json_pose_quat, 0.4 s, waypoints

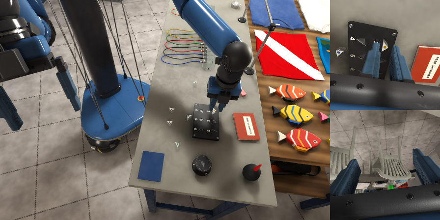R 570 -313 311, 51 -10 -85, 26 97 4, 94. L 652 128 47, 1 0 -100, 70 72 0, 21. Camera 854 -272 623, -43 36 -83, 61 79 3
{"right": {"position": [0.570, -0.313, 0.311], "rotation": [0.270, 0.129, 0.954, -0.017], "gripper": 0.094}, "left": {"position": [0.652, 0.128, 0.047], "rotation": [0.002, 0.376, 0.927, 0.002], "gripper": 0.021}}

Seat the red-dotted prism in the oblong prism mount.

{"right": {"position": [0.569, -0.313, 0.311], "rotation": [0.270, 0.130, 0.954, -0.017]}, "left": {"position": [0.617, 0.085, 0.070], "rotation": [-0.001, 0.106, 0.994, -0.002]}}
